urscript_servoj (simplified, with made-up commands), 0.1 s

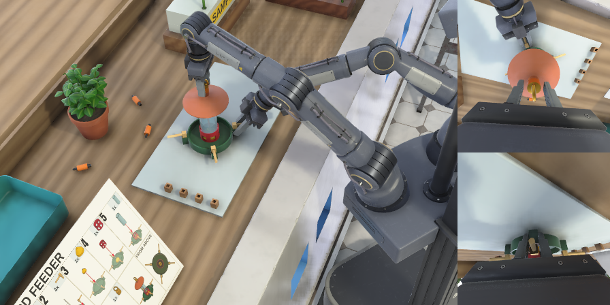R joints -47 79 12 45 -16 35 -14, 479 408 1018, 22 60 -77, -94 34 0, 19. L joints 21 33 5 35 -22 104 21, 510 491 1227, 0 0 -100, -72 69 0, 41. Torso joints 582. Base. Camera -742 1033 2536, 58 -28 -77, -50 -87 -6
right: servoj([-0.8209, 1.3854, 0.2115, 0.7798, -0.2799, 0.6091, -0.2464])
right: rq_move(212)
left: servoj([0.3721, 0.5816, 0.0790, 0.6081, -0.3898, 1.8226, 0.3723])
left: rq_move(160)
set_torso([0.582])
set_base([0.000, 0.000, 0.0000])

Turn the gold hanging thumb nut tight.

right: servoj([-0.8207, 1.3854, 0.2116, 0.7796, -0.2794, 0.6098, -0.2456])
right: rq_move(222)
left: servoj([0.3454, 0.5768, 0.0072, 0.6161, -0.3454, 1.8101, 0.8200])
set_base([0.000, 0.000, -0.0001])
